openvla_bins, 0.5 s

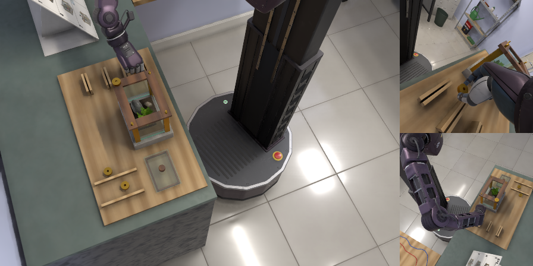R -204 -204 1341, -2 42 91, 65 70 -30, 10, tips 13 24 104, 13 56 105, 6 37 54, -8 34 49, -18 33 44. Base. Camera 2066, 2 -42 -91

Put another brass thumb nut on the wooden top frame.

139 105 49 128 128 126 0 128 128 128 128 128 128 128 129 127 128 128 128 128 129 127 128 128 128
